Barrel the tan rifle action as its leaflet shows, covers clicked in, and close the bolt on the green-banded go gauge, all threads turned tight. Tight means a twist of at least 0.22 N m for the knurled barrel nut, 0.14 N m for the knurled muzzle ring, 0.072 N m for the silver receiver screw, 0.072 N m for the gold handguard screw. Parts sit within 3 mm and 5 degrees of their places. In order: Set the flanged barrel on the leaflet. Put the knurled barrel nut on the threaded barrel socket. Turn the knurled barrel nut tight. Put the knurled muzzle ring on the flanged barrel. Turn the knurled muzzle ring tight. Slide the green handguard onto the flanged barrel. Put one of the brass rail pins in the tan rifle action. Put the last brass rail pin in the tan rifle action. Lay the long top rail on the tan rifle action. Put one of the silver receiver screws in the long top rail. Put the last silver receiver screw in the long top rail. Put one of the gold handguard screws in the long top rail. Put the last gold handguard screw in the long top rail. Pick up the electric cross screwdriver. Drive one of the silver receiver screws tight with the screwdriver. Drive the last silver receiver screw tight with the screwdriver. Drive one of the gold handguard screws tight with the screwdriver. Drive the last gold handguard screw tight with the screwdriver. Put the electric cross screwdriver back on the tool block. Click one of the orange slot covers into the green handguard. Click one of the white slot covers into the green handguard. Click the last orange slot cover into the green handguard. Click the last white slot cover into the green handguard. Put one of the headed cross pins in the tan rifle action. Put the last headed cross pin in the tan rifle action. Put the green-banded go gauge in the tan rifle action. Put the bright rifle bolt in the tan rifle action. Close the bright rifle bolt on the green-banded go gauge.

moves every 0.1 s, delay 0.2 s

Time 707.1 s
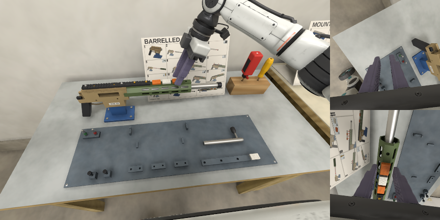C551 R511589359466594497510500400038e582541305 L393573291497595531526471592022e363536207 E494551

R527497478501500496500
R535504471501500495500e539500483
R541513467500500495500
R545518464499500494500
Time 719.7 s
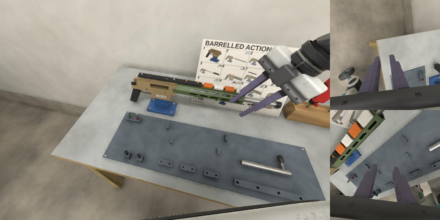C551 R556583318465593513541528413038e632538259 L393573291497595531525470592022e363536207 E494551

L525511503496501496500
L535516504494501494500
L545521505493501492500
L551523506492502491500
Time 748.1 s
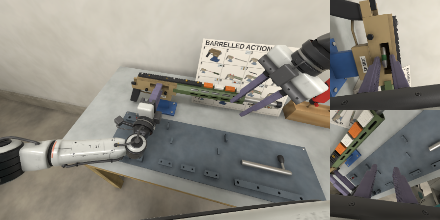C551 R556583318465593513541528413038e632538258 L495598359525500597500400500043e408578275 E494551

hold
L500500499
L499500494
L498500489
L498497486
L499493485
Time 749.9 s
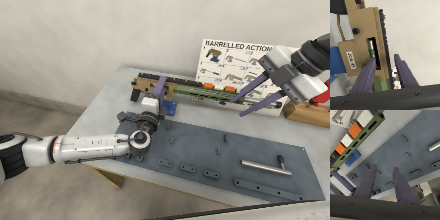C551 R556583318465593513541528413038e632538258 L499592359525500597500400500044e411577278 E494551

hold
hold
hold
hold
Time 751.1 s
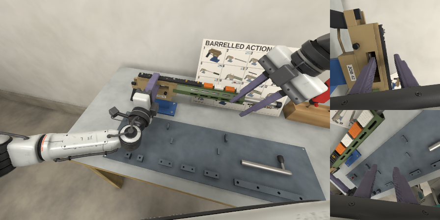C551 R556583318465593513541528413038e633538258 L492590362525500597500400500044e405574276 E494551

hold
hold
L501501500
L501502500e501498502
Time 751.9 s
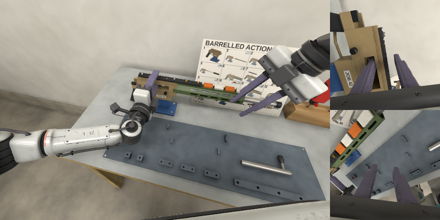C551 R556583318465593513541528413038e632538258 L492590366525500597500400500044e406573278 E494551

L508502498
L508502497
L508502497
L508502497
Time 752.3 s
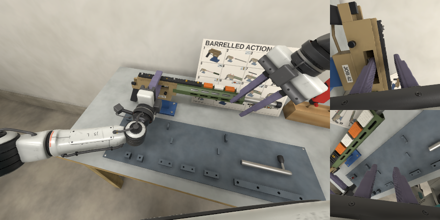C551 R556583318465593513541528413038e632538258 L496590365525500597500400500043e409574278 E494551

L507502498
L505502499
L505502499
L505502498
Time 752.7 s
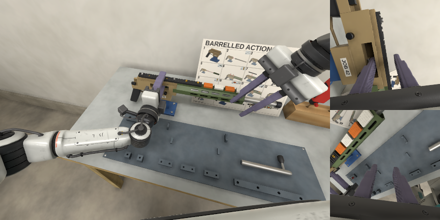C551 R556583318465593513541528413038e632538258 L499590364524500597500400500043e411575279 E494551

L503500498
L502498499
hold
hold
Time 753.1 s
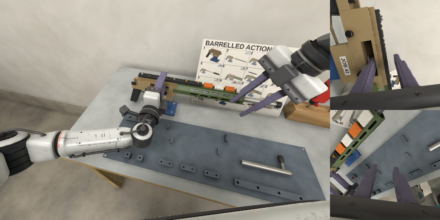C551 R556583318465593513541528413038e632538258 L500590364524500597500400500044e412576279 E494551

L499499500
hold
hold
L499500497
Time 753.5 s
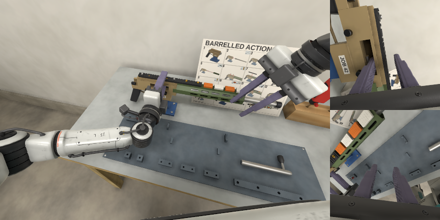C551 R556583318465593513541528413038e632538258 L500590364525500597500400500044e412575279 E494551

L498500494
L497500488e495499498
L495500483
L489500480497500500500
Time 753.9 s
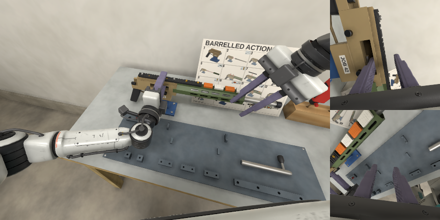C551 R556583318465593513541528413038e632538258 L499589362525500597500400500044e411575279 E494551

L483499477492501501500
L471498479486502502500
L462498482480504502500e453464487
L456498483476505502500e450452483
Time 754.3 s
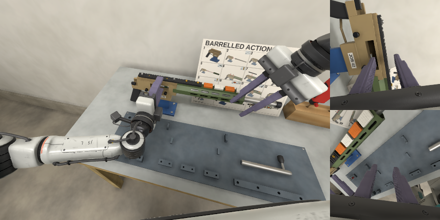C551 R556583318465593513541528413038e632538258 L495589354525506597501400506044e404574276 E494551

L454498483474505503500e452446477
L456497481475504503500e459446473
L458496478476504502500e466451468
L458496476476504502500
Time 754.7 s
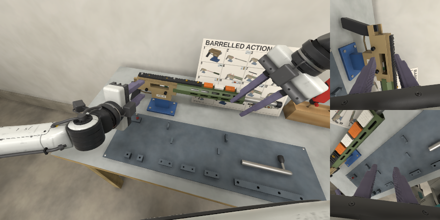C551 R556583318465593513541528413038e633538258 L476588346530539587507408539044e383555268 E494551

L457495472477504502500
L457495467477504502500
L455495461477504502500
L453494456476504502500
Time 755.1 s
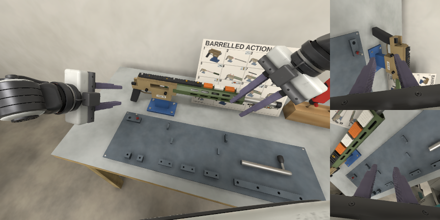C551 R556583318465593513541528413038e632538258 L455587333533570563514430570044e368535248 E494551

L456494456477504502500
L462494460479504502500
L470495469484503502500
L479496479489502501500
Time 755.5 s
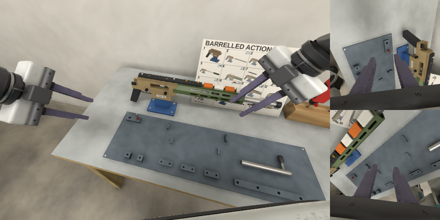C551 R556583318465593513541528413038e633538258 L437585316533586538519454587044e364532236 E494551

L487498488493501501500
hold
L499500499499500500500
hold
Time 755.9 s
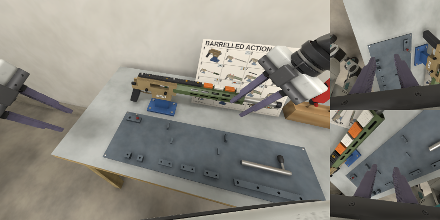C551 R556583318465593513541528413038e633538258 L427583306533592521523471593044e363532231 E494551

hold
B500500498
B500500491
B500500481
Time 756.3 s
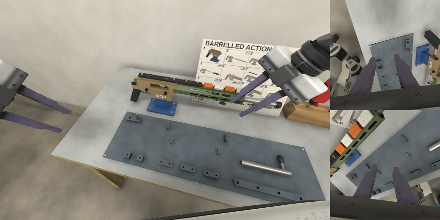C551 R556583318465593513541528413038e632538258 L427583306533592520523471593044e363532231 E494551

B500500471
R501500500 L501500501 B500500463
B500500454
B500500446
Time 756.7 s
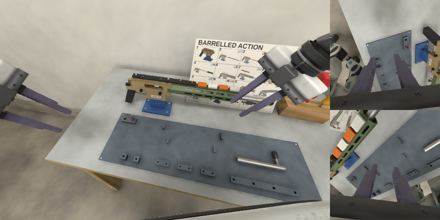C551 R556583318465593513541528413038e633538258 L427583306533592520523471593044e363532231 E494551

R501500499 B500500439
B500500434
L501500500500501500500 B500500429
B500500425
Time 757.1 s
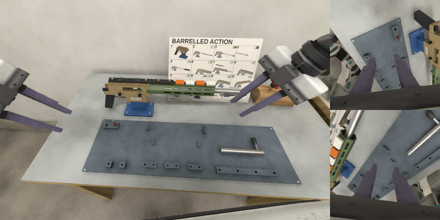C551 R556583318465593513541528413038e633538258 L427583306533592520523472593044e363532231 E494551

B500500422
B500500421
B500500422
B500500423
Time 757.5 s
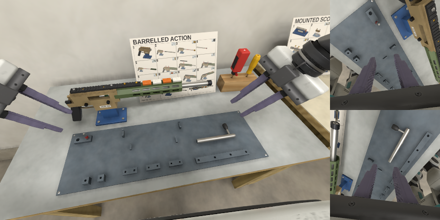C551 R556583318465593513541528413038e633538258 L428583306533592519524472593044e363532231 E494551

B500500425
B500500429
B500500434
B500500440
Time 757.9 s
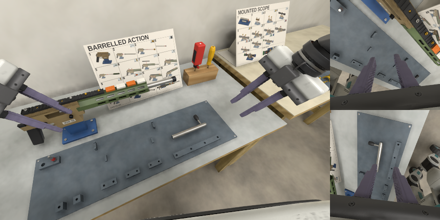C551 R556583318465593513541528413038e633538258 L428583306533592519524472593044e363532231 E494551

B500500447
B500500454
L499500500 B500500463
B500500472
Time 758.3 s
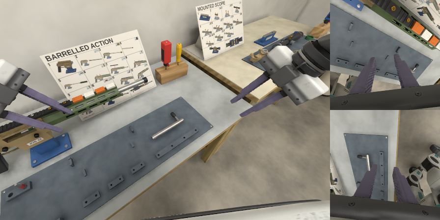C551 R556583318465593513541528413038e633538256 L428583306533592519524472593044e364532234 E494551

R499500501 B500500481
L499500499500499500500 B500500491
hold
R499500500
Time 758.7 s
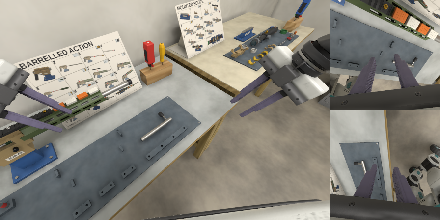C551 R556583318465593513541528413038e633538258 L427583306533592520524472593044e363532231 E494551

hold
hold
L506503502501505501500
L514506505501512502500
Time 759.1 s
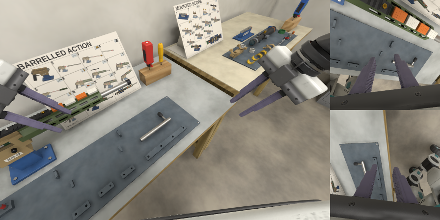C551 R556583318465593513541528413038e632538258 L427583306533592520523472593044e363532231 E494551

L524511509502521504500
L533515512503529506500
L541519515504536508500
L547521518506542508500e528499560
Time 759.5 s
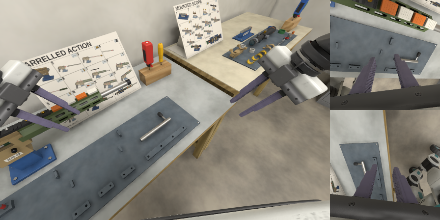C551 R556583318465593513541528413038e632538259 L435587309533593514546471584044e367532244 E494551

L550523519506544508500e536501561
L550523519506545509500e545502560
L550523519506545509500e551504555
L549522521506545508500e555506548
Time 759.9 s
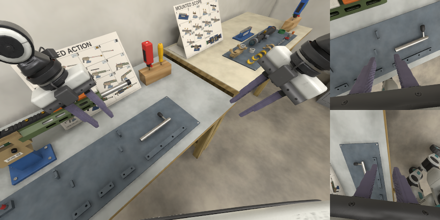C551 R556584318465593513541528413038e632539258 L456597316525597502590476536044e383533271 E494551

L548523521506544508500e557505540
L546524520506542508500e559506533
L542525519506539507500e557508526
L537526518505534506500
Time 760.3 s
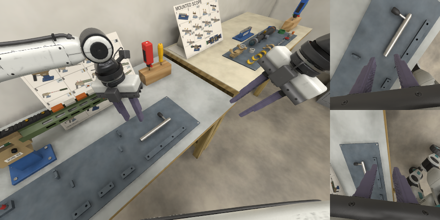C551 R556583318465593513541528413038e632538259 L477607325511599496594488469044e409535290 E494551

L528526514504526505500
L519524510503518503500
L510518506503510501500
L504512504502504500500
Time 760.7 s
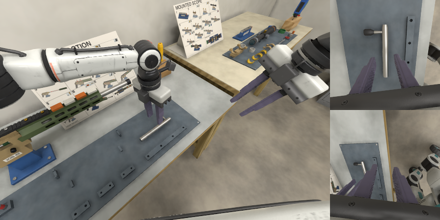C551 R556583318465593513541528413038e632538259 L491616331502600498572497431044e425538295 E494551

L500507501
hold
hold
L500499501
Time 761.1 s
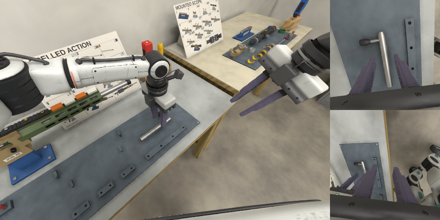C551 R556583318465593513541528413038e632538259 L494623332500600500565500424044e430541296 E494551

L500500501
L500503500
L500507500
L500512500
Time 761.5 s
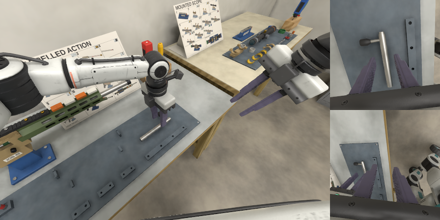C551 R556583318465593513541528413038e632538259 L494623333501600500566500425044e429541296 E494551

L500517499
L500518499500499501500
L499517500
L499513500500500500500
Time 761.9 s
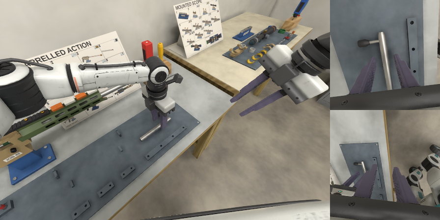C551 R556583318465593513541528413038e632538259 L494628332501600500566500425044e430544295 E494551

L500508500
hold
L500501500
L500500500500500500460
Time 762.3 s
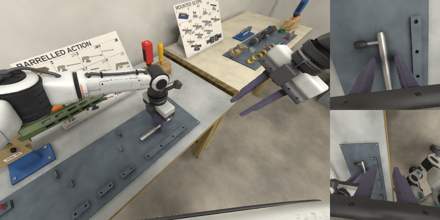C551 R556583318465593513541528413038e632538259 L494633332500600500566500425044e431547295 E494551

L500500500500500500460
L500500500500500500460
hold
hold
L500500500500500500473
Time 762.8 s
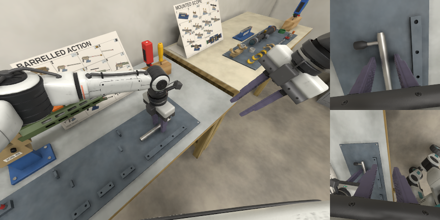C551 R556583318465593513541528413038e632538259 L494634332500600500566500425027e431548295 E494551

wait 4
L500496500
L500491500e500492501
L500482501e498487501
L500475500e496485501
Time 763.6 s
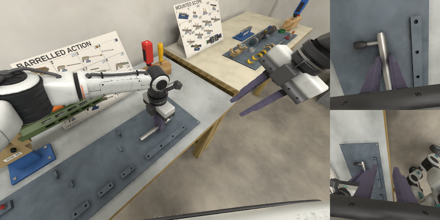C551 R556583318465593513541528413038e632538258 L494633332500600500566500425019e431547295 E494551

L500466499e495483501
L500459499e495479501
L500454498e496475501
L500451497e495475499
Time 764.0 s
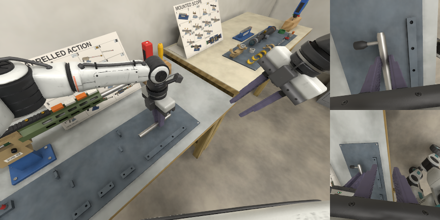C551 R556584318465593513541528413038e632538258 L494624332500600500566500425019e430542295 E494551

L500447497e498473499
L500448496e499474498
L500453496e499476497
L500460497e500480497
